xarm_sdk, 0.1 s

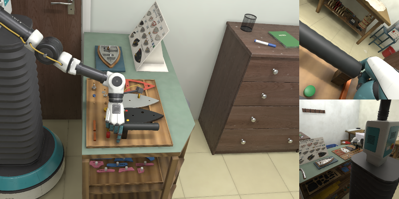R 579 -451 23, 0 0 -100, 2 -100 0, 56, tips 15 -2 124, 15 95 126, 6 44 67, -10 40 58, -22 42 53. Base. Camera 489 -1422 979, 16 77 -61, 99 -11 13
arm.set_servo_cartesian([579.5, -451.4, 23.5, 179.9, 0.3, 1.0])
arm.set_gripper_position(500)
arm.move_thumb(14.5, -2.3, 124.3)
arm.move_index(15.1, 94.6, 125.7)
arm.move_middle(6.4, 43.7, 66.8)
arm.move_ring(-10.2, 40.0, 58.3)
arm.move_little(-22.1, 41.5, 52.9)
base.move(0.0, 0.0, 0.0)

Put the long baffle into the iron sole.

arm.set_servo_cartesian([579.6, -451.1, 30.1, 179.9, 0.3, 1.0])
arm.set_gripper_position(501)
arm.move_thumb(14.6, -2.5, 124.3)
arm.move_index(15.1, 95.2, 125.6)
arm.move_middle(6.4, 43.2, 72.7)
arm.move_ring(-10.2, 40.8, 62.4)
arm.move_little(-21.1, 38.9, 57.4)
base.move(0.1, -0.1, 0.0)
